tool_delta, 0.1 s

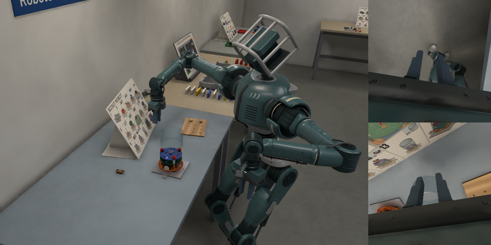R -115 854 1597, 1 100 0, 40 0 92, 24. L 250 796 951, 0 100 0, -68 0 73, 27. Base. Camera 1819, 2 48 88, 100 -4 0

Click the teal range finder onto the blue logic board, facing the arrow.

R522551502499501498500 L500500500 B500500500
